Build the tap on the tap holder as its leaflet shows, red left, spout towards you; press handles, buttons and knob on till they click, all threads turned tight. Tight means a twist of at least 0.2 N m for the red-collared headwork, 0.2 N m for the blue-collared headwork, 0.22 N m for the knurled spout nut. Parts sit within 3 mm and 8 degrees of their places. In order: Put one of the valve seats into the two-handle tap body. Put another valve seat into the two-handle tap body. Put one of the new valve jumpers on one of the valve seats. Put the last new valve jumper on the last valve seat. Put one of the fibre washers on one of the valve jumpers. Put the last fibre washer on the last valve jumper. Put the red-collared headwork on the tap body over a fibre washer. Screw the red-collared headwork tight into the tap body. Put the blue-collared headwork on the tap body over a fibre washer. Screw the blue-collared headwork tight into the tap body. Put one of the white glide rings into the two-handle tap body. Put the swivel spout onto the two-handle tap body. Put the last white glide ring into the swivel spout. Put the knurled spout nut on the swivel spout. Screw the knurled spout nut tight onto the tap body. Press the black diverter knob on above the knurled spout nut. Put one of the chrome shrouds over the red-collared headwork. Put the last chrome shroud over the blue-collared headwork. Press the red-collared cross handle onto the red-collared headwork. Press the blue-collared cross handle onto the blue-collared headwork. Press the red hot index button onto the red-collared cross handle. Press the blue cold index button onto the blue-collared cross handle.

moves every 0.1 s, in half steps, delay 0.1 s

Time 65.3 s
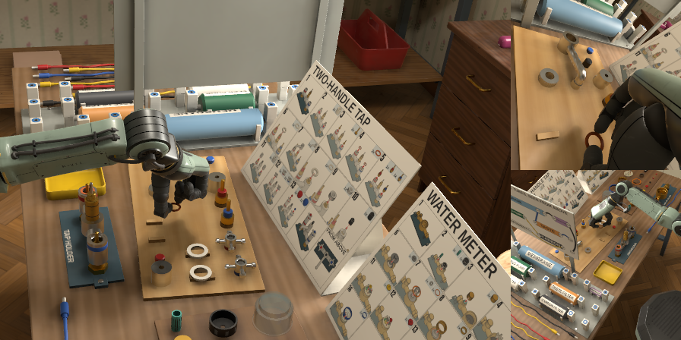C533 R476713534500600500554499584010t522535629i524574631m508553582r487550573e379667491

R438476445499536502500r500500499
R437478442499536502500
R437480442497536501500
R434484440497536501500
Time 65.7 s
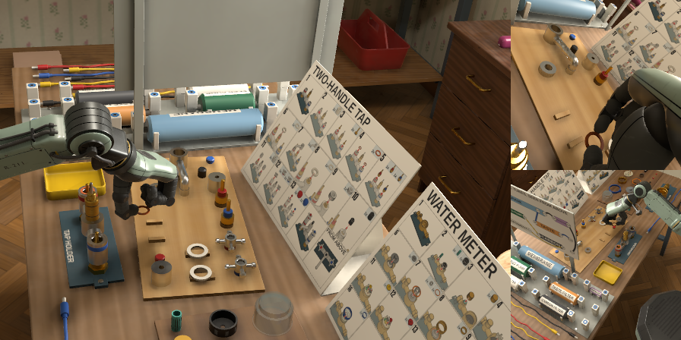C533 R464708523500600500573500568010t522535629i524574631m508553582r487550572e364670488

R432490440499534502500
R440500445499528502500
R454510455497522501500
R474520474497514501500
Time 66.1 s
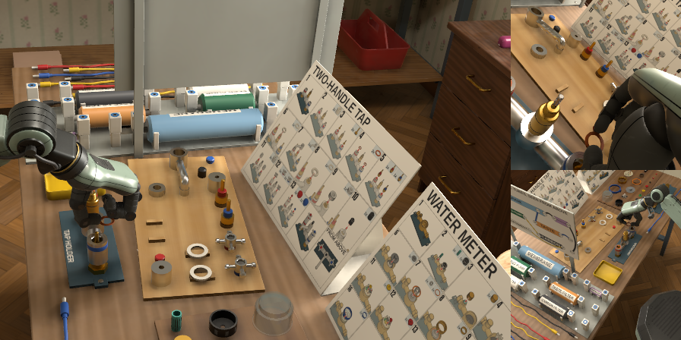C533 R450706510500600500587500549010t522535629i524574631m508553582r487550572e345671486

R490526492
R498518499
R500506500
hold
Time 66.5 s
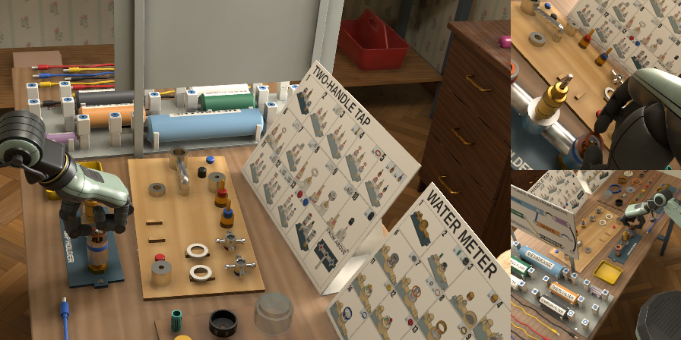C533 R448710508500600499589500545010t522535629i524574631m508553582r487550572e339671486

hold
hold
R501502498
R499506497
R498510499
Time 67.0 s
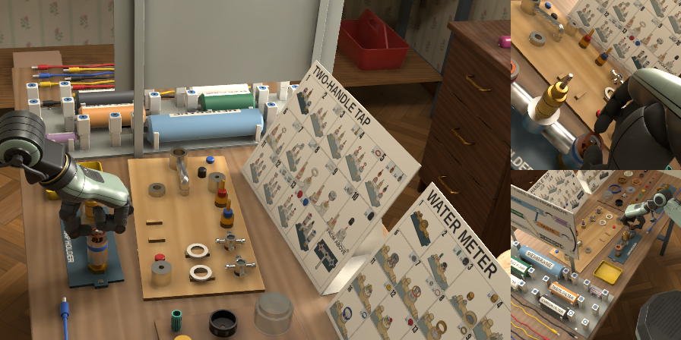C533 R448711508500600499589501545010t522535629i524574631m508553582r487550572e339671486

R500510500
R500508500
R500506500
R500504500
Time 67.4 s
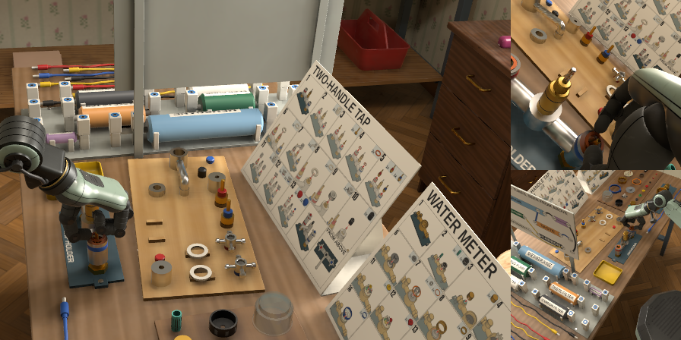C533 R447713508500600499589501545010t522535629i524574631m508553582r487550572e338671486

R500502500
hold
hold
Rt500501499i500497498r500500501
Rt500501500i500499500r500500501
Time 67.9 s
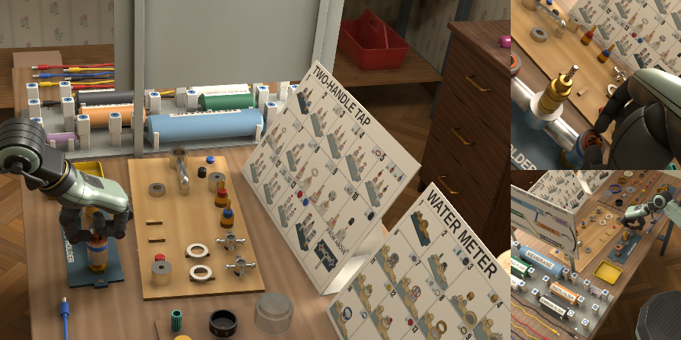C533 R447713508500600499589501545010t522535629i524574631m508553582r487550572e338671486

Rt500499500i500501500r500500499
Rr500500499
Rt500498500
Rt500497500i499505500m500500503r500499503
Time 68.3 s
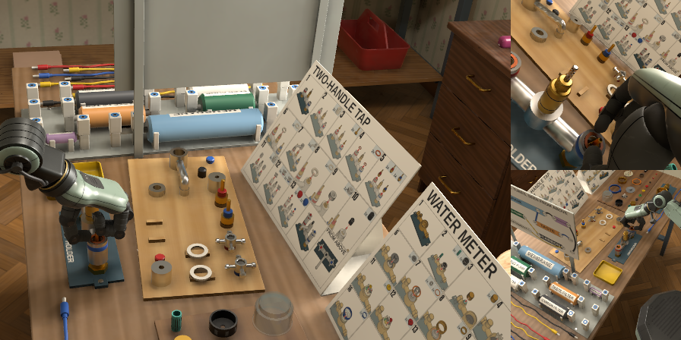C533 R447713508500600499589501545011t522534629i524575631m508553582r487550572e338671486

Rt500494500i499508499m500500505r500499505
Rt500496499m500500506r500499506
Rt500499500i500503500m500500505
Rr500500503
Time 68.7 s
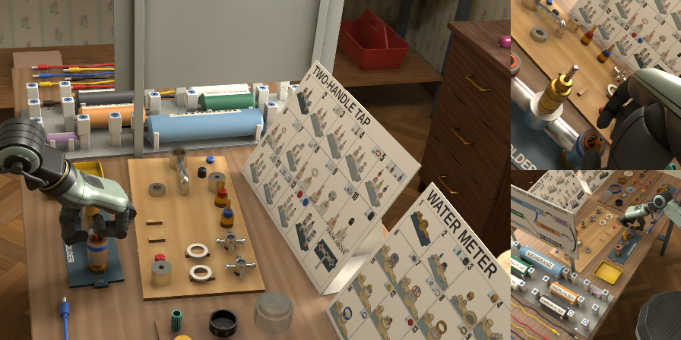C533 R447713508500600499589501545020t522529629i523583630m508553588r487549578e338671486

hold
R500490500
R500478500
R500470500
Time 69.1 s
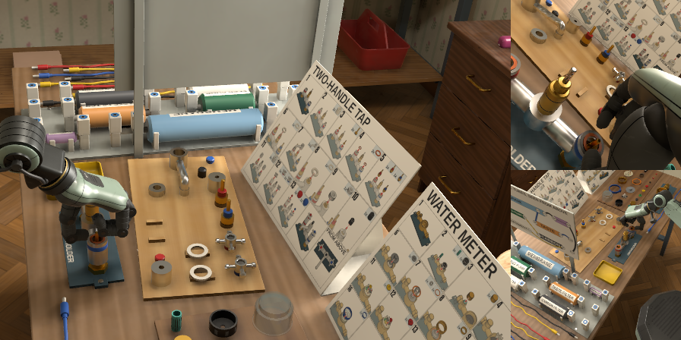C533 R447712508500600499589501545018t522530629i523582631m508553589r487549579e338671486

R500466500
R500472500
R500480500
R500488500
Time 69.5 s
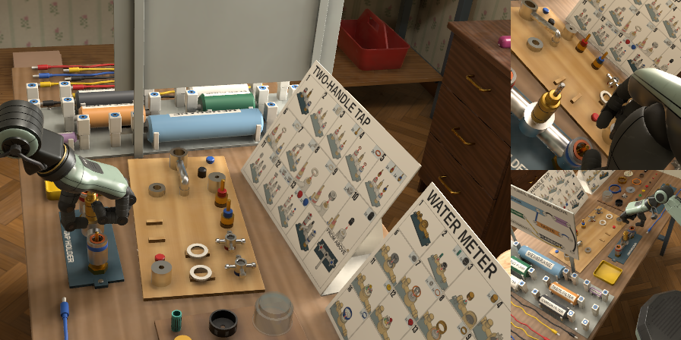C533 R447705508500600499589500545018t522530629i523582631m508553589r487549579e340671486

hold
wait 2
Rt500498504i499504505
Rt500488514i497516515
Rt500474519i496531518
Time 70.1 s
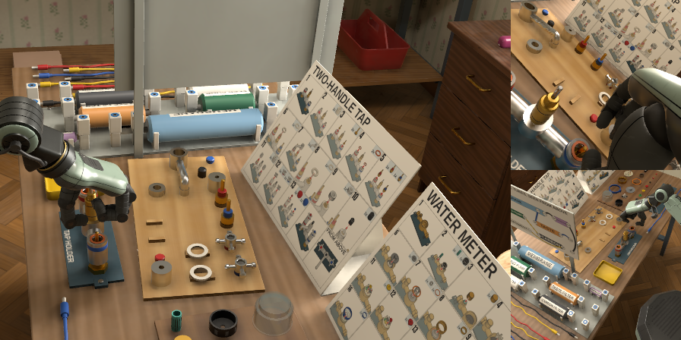C533 R447704508500600499589501545021t522529631i522585634m508553589r487549579e340671486

Rt501463514i498536511
Rt498469505i500523503
Rt497482500i501511499
Rt497493499
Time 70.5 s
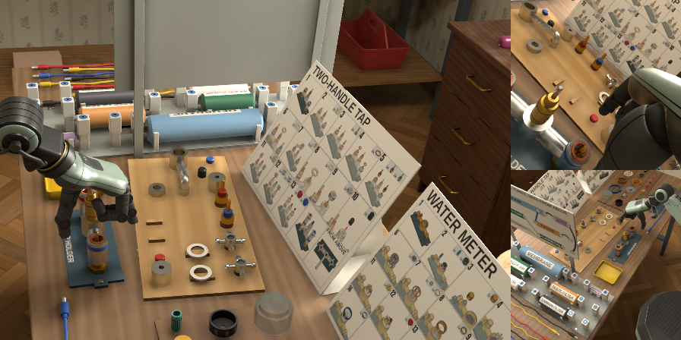C533 R447704508500600499589501545078t522491648i520623649m508553589r487549579e340671486

hold
hold
R508492507t500502501i500498501
R518484518t500505501i500495501m500500498r500500498
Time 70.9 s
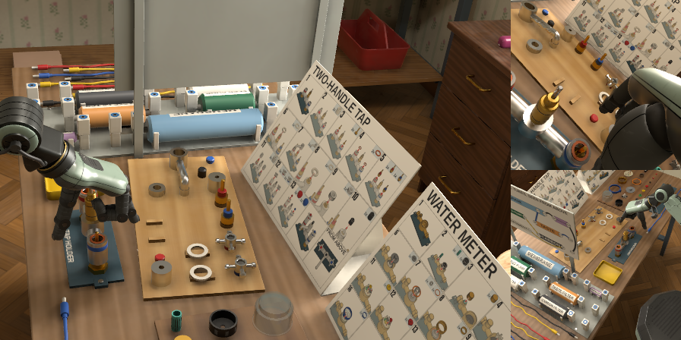C533 R447704508500600499589501545081t519487648i520623649m508553589r487549579e340671486

R537486537501502498500t500501500i500498500m499500501r500499500
R550494551t500503501i500498500r500500501
R562496564501502498500t500503501i500499500
R570498572i500496500
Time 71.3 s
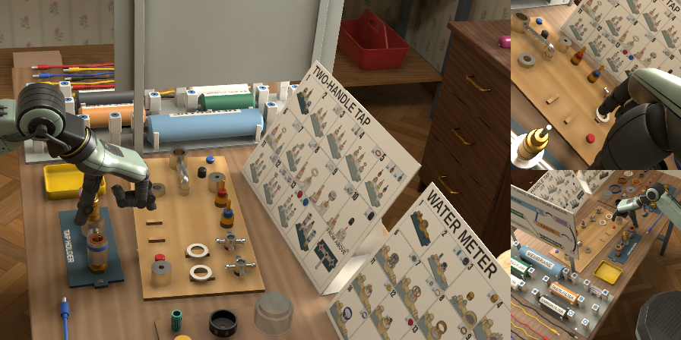C533 R458702519500600499590500544075t520492649i520619650m507553590r487548580e353671487

R572500573503502497500t500504500i500496500
R570502572503504497500i500495500
R571502574502504496500t500503499i500496500
R572504573502502496500t500504499i500496500
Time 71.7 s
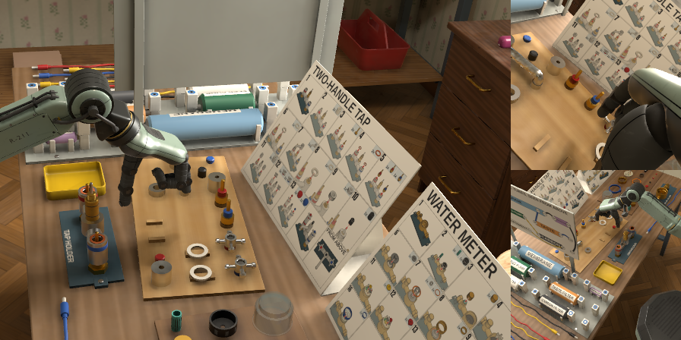C533 R472702534501600500591499542068t520496649i520613650m507553590r487549580e366670491

R572506573502502496500i500496500
R570508572502504494500t499505500i499496500
R567508569t499507500i499496500
R564510565503502497500t500508500i500495500
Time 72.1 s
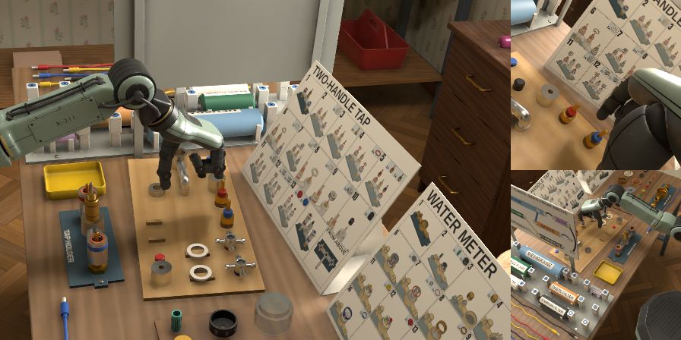C533 R490704552503600501591497540059t519502648i519608650m507553590r487549580e385663502

R554512557503502497500t500509500i500493500
R545514544502502496500t500510500i500491500
R531514530t500511500i500490500
R517512516t500511500i500489500
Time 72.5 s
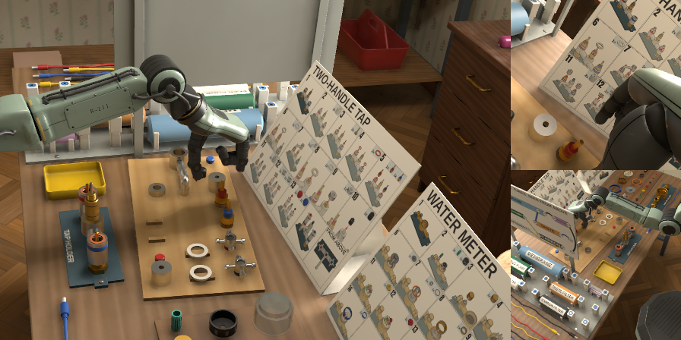C533 R500707563504600501592496539043t519514648i519598650m507553590r487549580e395658508

R506508507t500511500i500489500
R502502501t500510500i500495500
Rt500502500i500495500
Rt500502500i500496500
